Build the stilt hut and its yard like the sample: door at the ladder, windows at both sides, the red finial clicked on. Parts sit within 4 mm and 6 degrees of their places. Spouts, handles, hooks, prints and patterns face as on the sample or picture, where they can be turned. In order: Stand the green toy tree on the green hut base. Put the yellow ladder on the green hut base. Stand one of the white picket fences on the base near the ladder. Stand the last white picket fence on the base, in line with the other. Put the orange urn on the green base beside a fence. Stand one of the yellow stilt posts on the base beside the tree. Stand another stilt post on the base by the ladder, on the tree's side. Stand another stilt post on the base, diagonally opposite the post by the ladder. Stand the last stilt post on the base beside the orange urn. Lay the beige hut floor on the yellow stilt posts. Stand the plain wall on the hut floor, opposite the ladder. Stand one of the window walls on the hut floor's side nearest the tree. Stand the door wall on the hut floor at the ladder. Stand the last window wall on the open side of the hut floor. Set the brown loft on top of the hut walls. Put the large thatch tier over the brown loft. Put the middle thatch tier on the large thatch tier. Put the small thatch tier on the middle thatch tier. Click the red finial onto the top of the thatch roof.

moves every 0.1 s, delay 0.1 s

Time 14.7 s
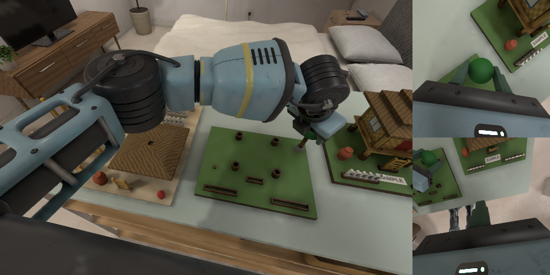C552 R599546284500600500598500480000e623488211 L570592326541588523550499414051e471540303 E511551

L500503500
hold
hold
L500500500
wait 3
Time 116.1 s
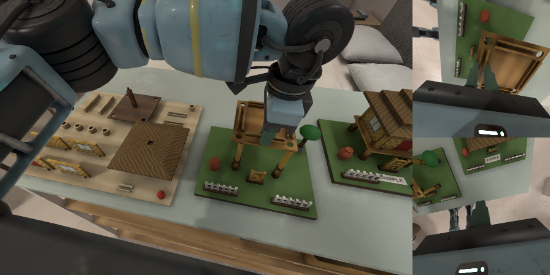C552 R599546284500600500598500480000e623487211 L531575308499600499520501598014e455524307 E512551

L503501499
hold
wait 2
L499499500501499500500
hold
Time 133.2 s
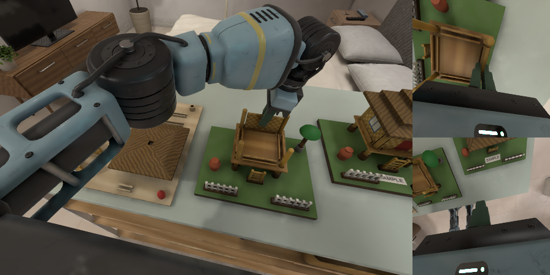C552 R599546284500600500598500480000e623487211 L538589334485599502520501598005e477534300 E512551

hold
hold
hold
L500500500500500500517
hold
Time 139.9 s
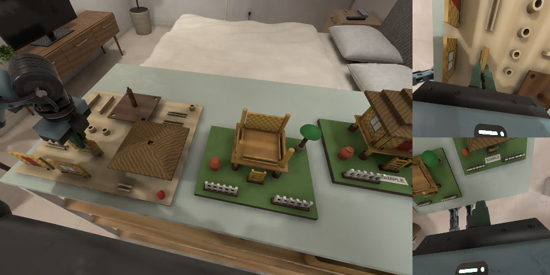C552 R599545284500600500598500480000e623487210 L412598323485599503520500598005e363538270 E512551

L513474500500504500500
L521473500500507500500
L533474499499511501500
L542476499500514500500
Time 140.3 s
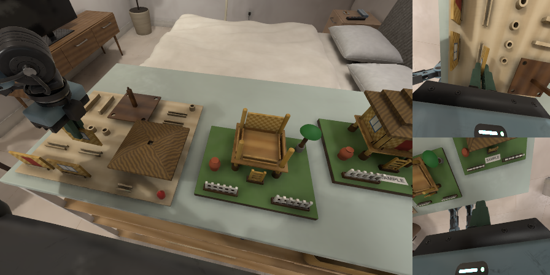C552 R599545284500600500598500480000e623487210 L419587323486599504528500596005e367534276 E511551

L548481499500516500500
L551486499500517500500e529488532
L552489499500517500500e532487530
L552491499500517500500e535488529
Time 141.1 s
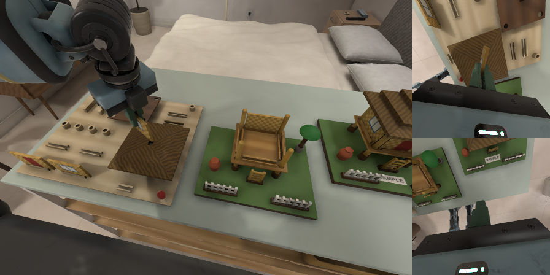C552 R599546284500600500598500480000e623487211 L460576322489599510570500572005e392527298 E511551

L552491499500517499500
L552491498500518499500e544492514
L552490498500518500500e545490511
L552490499500517500500e545491508
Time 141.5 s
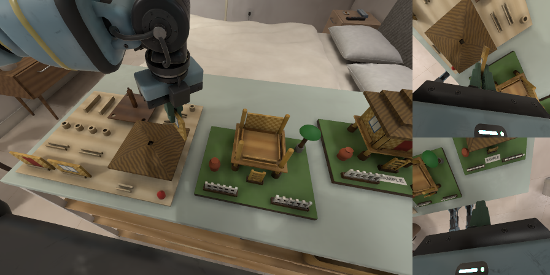C552 R599546284500600500598500480000e623487211 L483572321492599512586500551005e412523306 E511551

L552491499500517499500
L552492498500517500500
L553493498501517500500
L553496498501518499500
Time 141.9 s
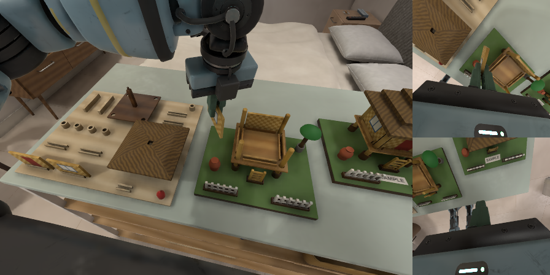C552 R599545284500600500598500480000e623487210 L506567321496599513596501526005e433520309 E511551

L552499498500518499500
L552501499500518500500
L553504499501518500500
L550508498501517499500
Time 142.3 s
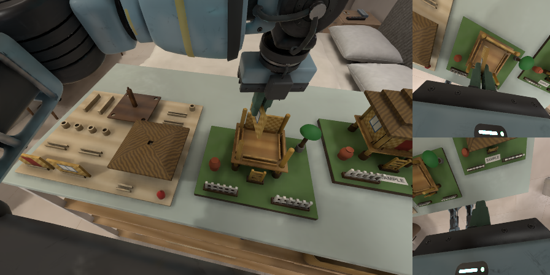C552 R599545284500600500598500480000e623487210 L530566320499599514600501499005e454521307 E512551

L535522499500511499500
L518536500500506499500
L506536500
L501528500
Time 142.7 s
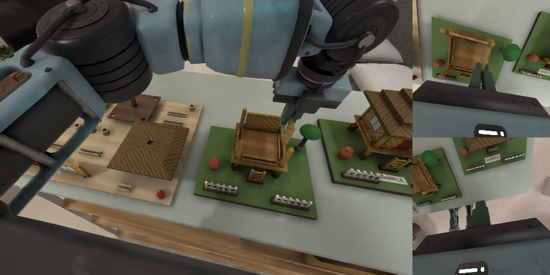C552 R599546284500600500598500480000e622487211 L545575320503599514598500481005e468526303 E511551

L500517500
L500509500500500500500
L500503500
hold
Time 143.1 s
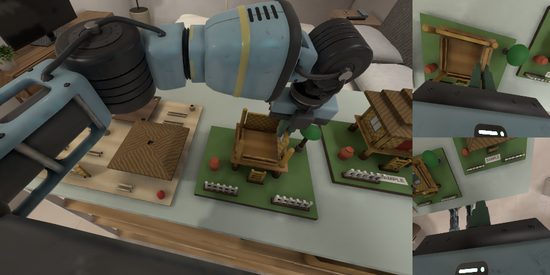C552 R599545284500600500598500480000e623487210 L546584319503599514598500480005e468531304 E511551

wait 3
L501500500
L503501499
L504501498500501500500
L505501497
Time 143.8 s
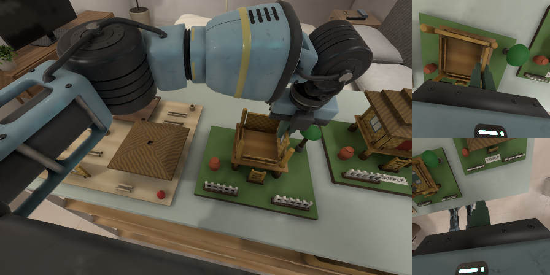C552 R599545284500600500598500480000e623487210 L547584319503599514598500480005e469531304 E512551

L504502498
L503503498
L502504499
L501505500
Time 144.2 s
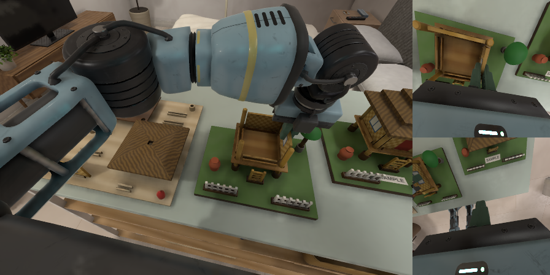C552 R599545284500600500598500480000e623487210 L548585318503599514598500480005e470532303 E511551

L500505500
L500505500
L500506500
L500506500
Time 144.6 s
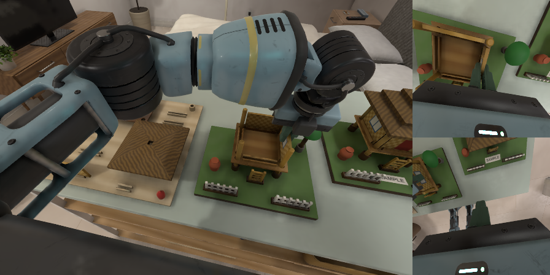C552 R599545284500600500598500480000e623487210 L549587318503599514598500480005e471533303 E511551

L500504500
L500500500
hold
hold
hold
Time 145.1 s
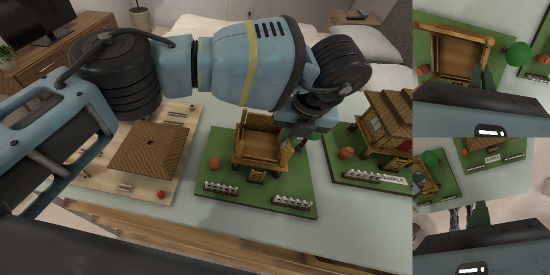C552 R599545284500600500598500480000e623487210 L549589318503599514598500480005e471533303 E511551

hold
hold
L500500500500500500517
hold
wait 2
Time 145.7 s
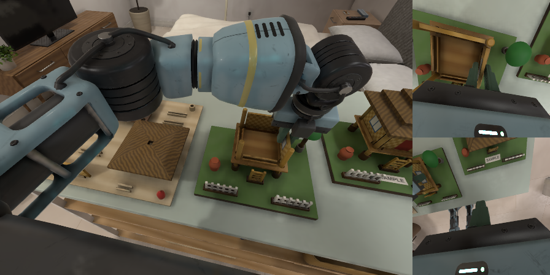C552 R599545284500600500598500480000e623487210 L549589318503599514598500480022e471533303 E512551

hold
hold
L500492500
L500482500
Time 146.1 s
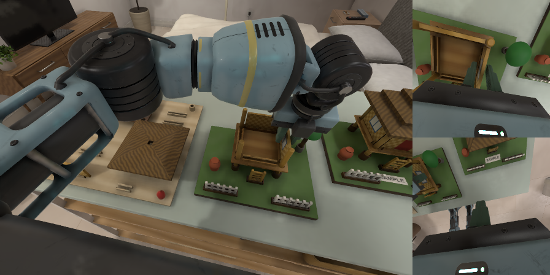C552 R599545284500600500598500480000e623487210 L549588318503599514598500480022e471533303 E512551

L500474500
L497472499500500501504
L487475499500497501500
L474482500500493500500
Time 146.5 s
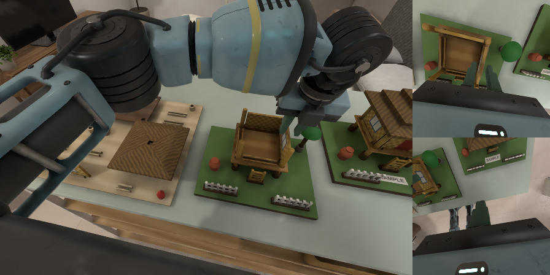C552 R599545284500600500598500480000e623487210 L548578318503599514598500480025e470528302 E512551

L460492500500489500500
L450502499500487500500
L447506499500486500500
L446507499500485500500
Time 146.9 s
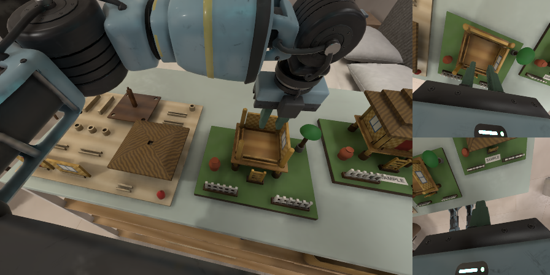C552 R599545284500600500598500480000e623487210 L532574318501599515600500494026e455525307 E512551

L445507498500485500500
L445507498499485501500
L445507498499485501500
L445507499499486500500e449501495
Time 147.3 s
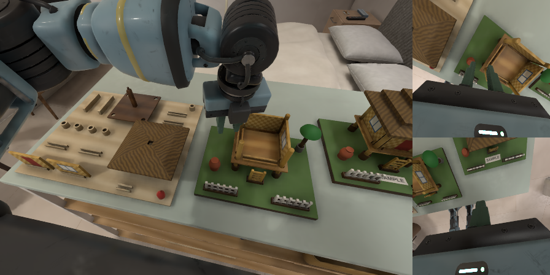C552 R599545284500600500598500480000e623487210 L505577317497599515598500520026e428527310 E512551

L445507499500486500500
L445506498500485501500
L446507498499485501500
L446506499499485500500
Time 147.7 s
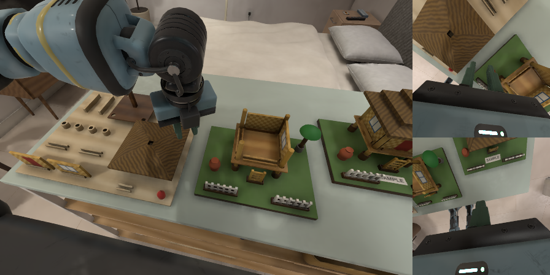C552 R599546284500600500598500480000e623487211 L481581316494599514591500541026e405529305 E512551

L445506499500485500500
L446506498500486501500
L446506498500486501500e456504471
L446506498500486500500e456504466
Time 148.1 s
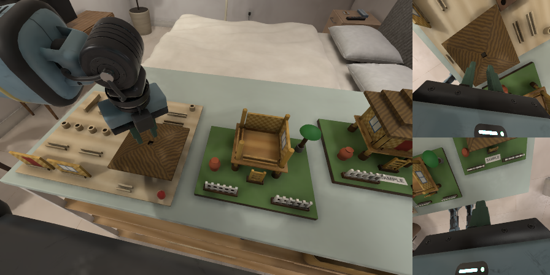C552 R599546284500600500598500480000e623487211 L460583315491599512582500558026e389531297 E511551

L446506498500485500500e460506464
L446506498500485501500
L446506499500486501500
L446506499500486500500
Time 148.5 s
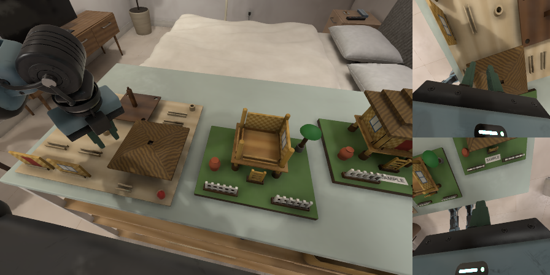C552 R599545284500600500598500480000e623487210 L436585314488599510567500575026e371534281 E512551

L446505498500485500500
L446506498500485501500
L446506499500486501500
L446506498500486500500
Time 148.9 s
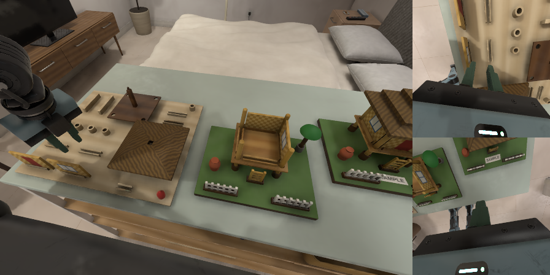C552 R599545284500600500598500480000e623487210 L409588313486599507546500589026e357538258 E512551

L448506498500486500500
L450505498500486501500
L460504499500489501500
L471503499500492500500
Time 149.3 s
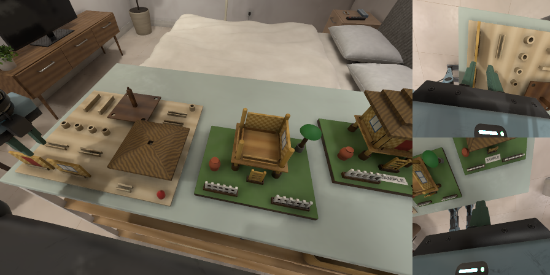C552 R599545284500600500598500480000e623487210 L389591312485599504528500596026e354539247 E512551

L482502500500495500500
L491501500
L496501500
hold
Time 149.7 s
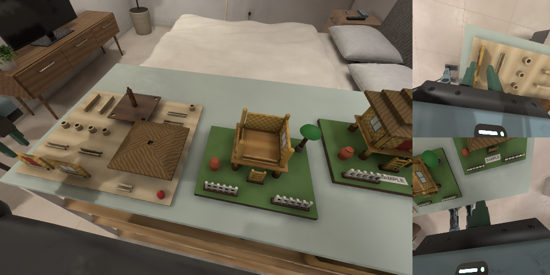C552 R599545284500600500598500480000e623487210 L380591312485599503520500598026e353540243 E512551

hold
hold
hold
L501507499
L501514498501499501500
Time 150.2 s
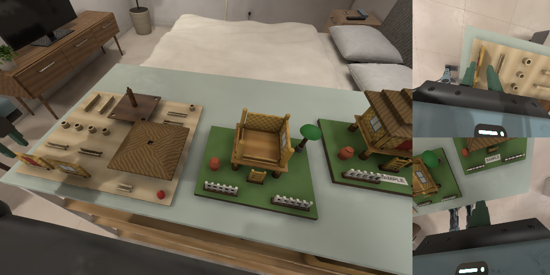C552 R599545284500600500598500480000e623487210 L380593312485599503521500598026e353540243 E512551

L500519498
Re500500500 L500520499e500505499
L500519500
L500514501
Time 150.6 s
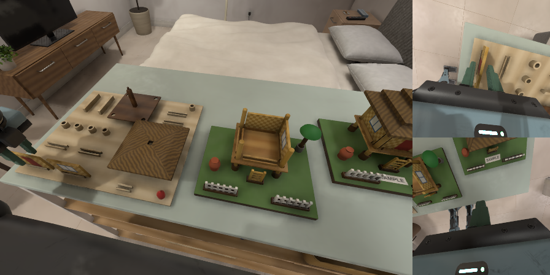C552 R599545284500600500598500480000e623487210 L380600311484599503520500598026e353541242 E511551

L500509500
hold
hold
L500499500500500500474
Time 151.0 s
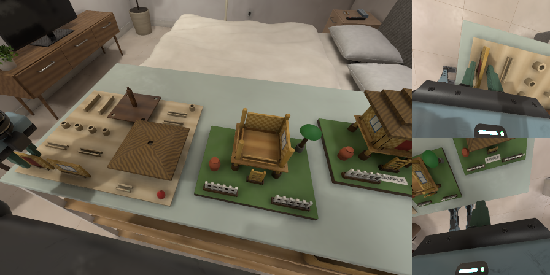C552 R599545284500600500598500480000e623487210 L380603312484599503520500598026e353541243 E511551

hold
hold
hold
hold
